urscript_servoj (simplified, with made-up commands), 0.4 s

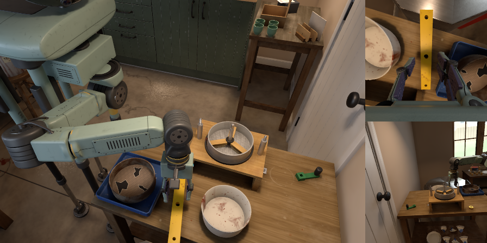R joints 92 106 -78 118 -80 96 103, 590 -247 872, 4 -17 -98, -97 -26 0, 52. Torso joints 560. Base. Camera 730 -580 1541, -24 66 -71, 94 33 -1
servoj([1.6058, 1.8432, -1.3565, 2.0573, -1.3992, 1.6687, 1.7898])
rq_move(145)
set_torso([0.560])
set_base([0.000, 0.000, 0.0000])

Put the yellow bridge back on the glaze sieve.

servoj([1.6024, 1.7826, -1.4363, 2.0979, -1.4892, 1.6243, 1.8172])
set_base([0.000, 0.000, 0.0001])
